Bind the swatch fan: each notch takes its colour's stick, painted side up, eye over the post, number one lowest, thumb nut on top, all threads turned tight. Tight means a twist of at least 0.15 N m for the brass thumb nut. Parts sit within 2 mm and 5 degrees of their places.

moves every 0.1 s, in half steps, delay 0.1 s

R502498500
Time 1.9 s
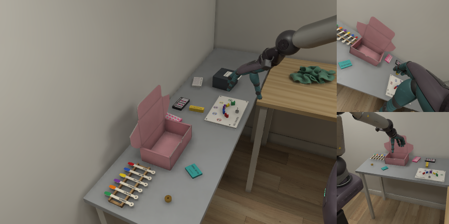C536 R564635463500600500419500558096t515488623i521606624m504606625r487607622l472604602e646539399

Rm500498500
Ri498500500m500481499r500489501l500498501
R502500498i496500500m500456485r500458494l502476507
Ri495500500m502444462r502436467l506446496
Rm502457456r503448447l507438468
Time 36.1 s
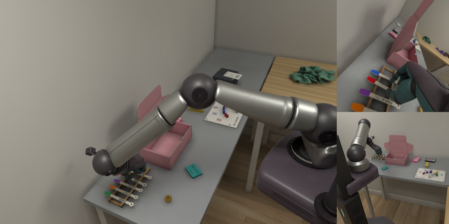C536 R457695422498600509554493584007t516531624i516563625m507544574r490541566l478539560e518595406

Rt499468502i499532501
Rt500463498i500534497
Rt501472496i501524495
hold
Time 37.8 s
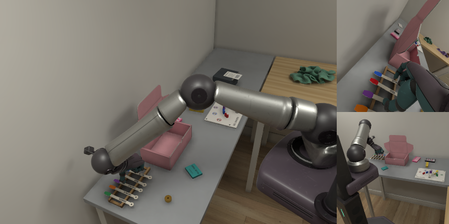C536 R455695424497600509552494585032t516510620i517569608m507544574r490541566l478539560e518597407

R486500511498496502500t500508494
R486500511498494502500t501510498
R486500511t501511500
R486498511498494500500t500504500i500499500
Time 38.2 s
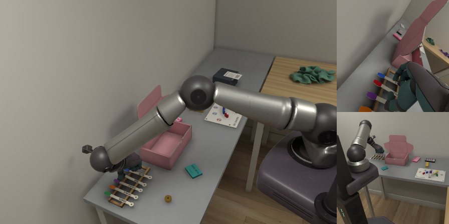C536 R453695425496600508550495586017t516522607i518564608m507544574r490541566l478539560e517598408

R486498511t500498499i501497499m500500498r500500498l501501498
R488500510498496500500t501502500i500499500m500500501r500499500l501500500
R488500510500496502500t501504500m500500501
R490500510500496502500t501504500i500501500l500500501
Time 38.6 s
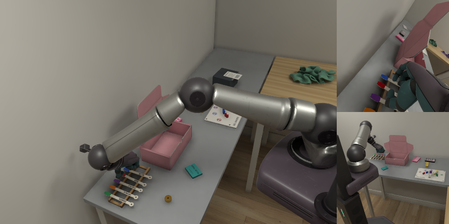C536 R450696427496600507548496588012t517526607i518562608m507544574r491540566l479539559e517600408

R491498508t500499499
R493498505t500501500
R495498505498498500500
Rt500502500
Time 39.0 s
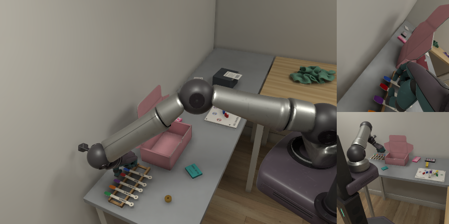C536 R448696428495600507546496588010t518529606i518563608m507544574r491540566l479539559e517602408

R500500502
hold
R502504500
R502508500
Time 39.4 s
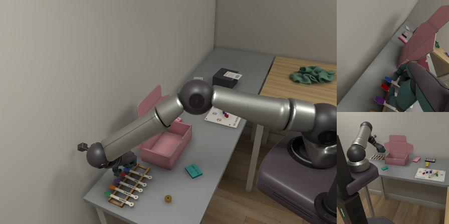C536 R448696429495600506546497589008t518530606i518563608m507544574r491540566l479539559e517602408

R502512500
R502512500
R502510500
R504508499
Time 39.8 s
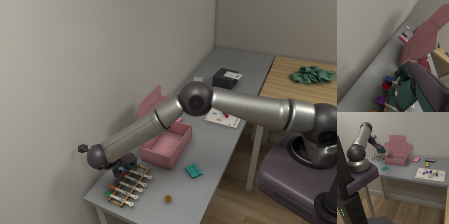C536 R447698429495600506546497589008t518530606i518563608m507544574r491540566l479539559e516604408

hold
hold
hold
hold
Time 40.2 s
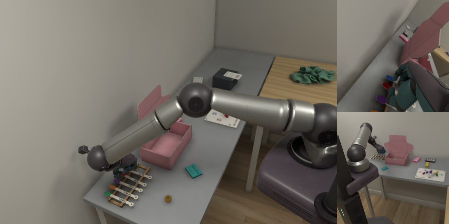C536 R448699429495600506546497589008t518530606i518563608m507544574r491540566l479539559e516604408

R500510502502498500500
R500518502
R500524502
R500522500
R502518500
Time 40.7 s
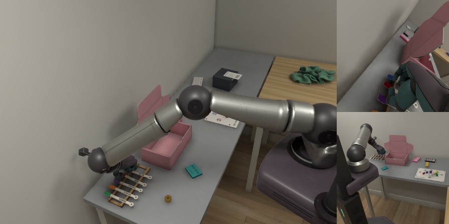C536 R447701429495600507545496589008t518530606i518563608m507544574r491540566l479539559e516606407

R502514500
R502512502
R502508502
hold
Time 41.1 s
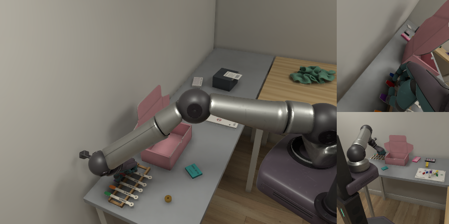C536 R447704429495600507545496589008t518530606i518563608m507544574r491540566l479539559e515609407

hold
hold
Rt500502500i500498500
R504498497498500500500t500504500i500495500
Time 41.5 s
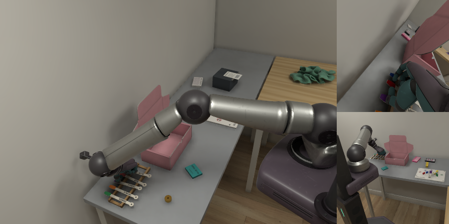C536 R447705429495600507545496589008t518530606i518563608m507544574r491540566l479539559e515609407

Rt500504500
Rt500504500i500495500
Ri501495500
Rt500498500i500499500
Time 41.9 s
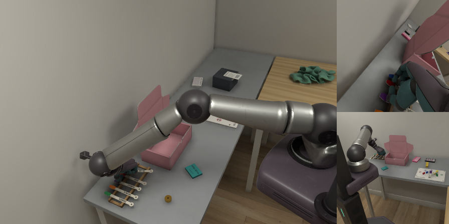C536 R447705429495600506545497589002t518534607i518559608m507544574r491540566l479539559e515609407

Rt500501498i500497498m500500499r500501499l500500499
Rt501503497i501496497m500500497r500500497l500500497
R502492500l501500497
R502484502t500505498i501495498m500500497r500500497
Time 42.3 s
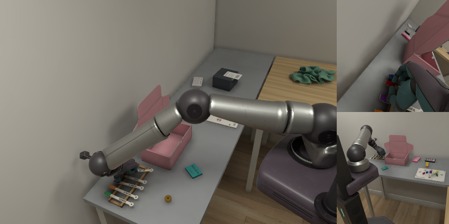C536 R447705429495600506545497589003t518533606i518558608m507544573r491540565l479539558e515609407

R502472502m500500497r500500497l501501497
R502462502m500500497
R504462499m500500497r499500497
R504468499m500500497r499500497l500500498
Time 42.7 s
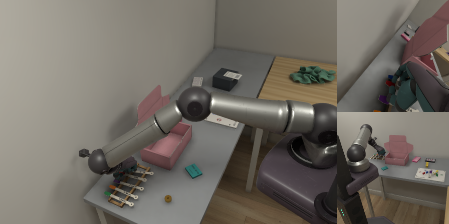C536 R447702429495600506545497589002t517533607i519557608m507544569r491540561l479540555e516606407

hold
Ri501495497m500500497r500501497l500500498
hold
Rm500500497l500501499
